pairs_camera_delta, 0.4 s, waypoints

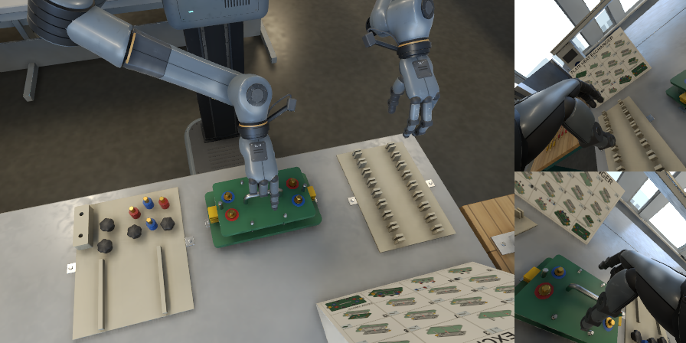R 18 31 750, -1 52 85, 17 84 -51, 69, tips 17 -12 122, 29 103 124, 6 44 80, -13 40 72. L 333 -120 735, 3 66 75, -24 -73 64, 67, tips 16 -5 124, 27 -88 125, 6 -88 125, -13 -40 67. Base. Camera 803, 2 -52 -86

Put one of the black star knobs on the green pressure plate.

R: position x=-6 y=-2 z=-8 rotation rx=-0.2 ry=-0.1 rz=+0.1 grip=+1 thumb thumb_x=+0 thumb_y=-1 thumb_z=+0 index index_x=+0 index_y=+2 index_z=+0 middle middle_x=+0 middle_y=+0 middle_z=-4 ring ring_x=+0 ring_y=+0 ring_z=-5 | L: position x=+0 y=+0 z=-1 grip=+1 thumb thumb_x=+0 thumb_y=+0 thumb_z=+0 index index_x=+0 index_y=+0 index_z=+0 middle middle_x=+0 middle_y=+0 middle_z=+0 ring ring_x=+0 ring_y=+0 ring_z=+0 | base forward=+0 left=+0 turn_left=+0.0
